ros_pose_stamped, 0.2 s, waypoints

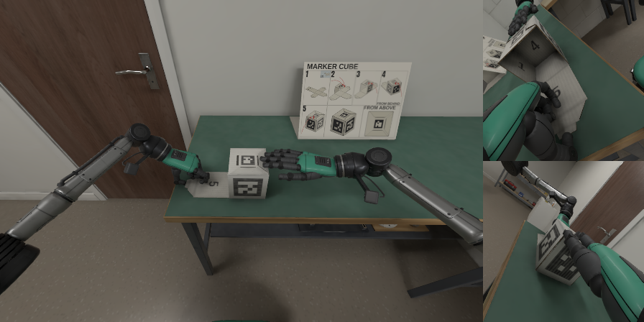R 494 -136 850, 12 50 -86, 20 84 51, 31, tips 55 104 74, 27 144 95, 4 155 101, -18 146 97, -40 123 85. L 530 160 798, -1 -9 -100, 1 100 -9, 28, tips 16 -17 107, 16 -77 108, 6 -44 75, -10 -40 67, -21 -39 60. Base. Head 0 34. Camera 162 0 1258, 72 0 -69, 0 -100 0
right_pose: {position: {x: 0.4942, y: -0.1360, z: 0.8502}, orientation: {x: 0.111, y: 0.957, z: 0.265, w: 0.032}}
right_gripper: {position: 0.0308}
right_thumb: {thumb_x: 0.0552, thumb_y: 0.1037, thumb_z: 0.0744}
right_index: {index_x: 0.0271, index_y: 0.1444, index_z: 0.0954}
right_middle: {middle_x: 0.0042, middle_y: 0.1546, middle_z: 0.1010}
right_ring: {ring_x: -0.0178, ring_y: 0.1456, ring_z: 0.0969}
right_little: {little_x: -0.0397, little_y: 0.1228, little_z: 0.0850}
left_pose: {position: {x: 0.5297, y: 0.1602, z: 0.7984}, orientation: {x: -0.006, y: -0.999, z: 0.043, w: 0.004}}
left_gripper: {position: 0.0283}
left_thumb: {thumb_x: 0.0159, thumb_y: -0.0169, thumb_z: 0.1065}
left_index: {index_x: 0.0160, index_y: -0.0767, index_z: 0.1077}
left_middle: {middle_x: 0.0063, middle_y: -0.0438, middle_z: 0.0746}
left_ring: {ring_x: -0.0099, ring_y: -0.0400, ring_z: 0.0665}
left_little: {little_x: -0.0213, little_y: -0.0394, little_z: 0.0596}
base: {forward: 0.0000, left: 0.0000, turn_left: 0.000}
head: {pan: 0.001, tilt: 0.592}

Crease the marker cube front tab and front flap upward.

right_pose: {position: {x: 0.4943, y: -0.1361, z: 0.8338}, orientation: {x: 0.111, y: 0.958, z: 0.263, w: 0.032}}
right_gripper: {position: 0.0189}
right_thumb: {thumb_x: 0.0553, thumb_y: 0.1037, thumb_z: 0.0751}
right_index: {index_x: 0.0270, index_y: 0.1440, index_z: 0.0964}
right_middle: {middle_x: 0.0041, middle_y: 0.1516, middle_z: 0.1040}
right_ring: {ring_x: -0.0178, ring_y: 0.1467, ring_z: 0.0959}
right_little: {little_x: -0.0398, little_y: 0.1226, little_z: 0.0851}
left_pose: {position: {x: 0.5294, y: 0.1596, z: 0.7969}, orientation: {x: -0.006, y: -0.999, z: 0.044, w: 0.005}}
left_gripper: {position: 0.0281}
left_thumb: {thumb_x: 0.0165, thumb_y: -0.0175, thumb_z: 0.1061}
left_index: {index_x: 0.0157, index_y: -0.0765, index_z: 0.1076}
left_middle: {middle_x: 0.0063, middle_y: -0.0438, middle_z: 0.0747}
left_ring: {ring_x: -0.0098, ring_y: -0.0406, ring_z: 0.0661}
left_little: {little_x: -0.0220, little_y: -0.0386, little_z: 0.0602}
head: {pan: 0.003, tilt: 0.592}
